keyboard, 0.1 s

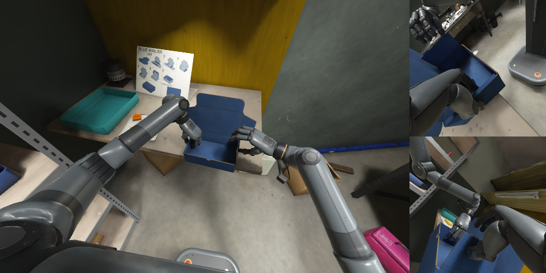R 130 460 372, -63 66 42, -55 -75 36, 47, tips 17 15 124, 26 78 125, 6 79 125, -15 79 121. L -68 567 456, -14 99 5, -90 -15 40, 4, tips 17 -34 123, 24 -56 124, 6 -54 124, -13 -51 121. Base. Head 8 48. Camera 1457, 0 74 67, 100 0 0

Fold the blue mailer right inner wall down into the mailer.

R> d17 f4 s3 x2 L> x4
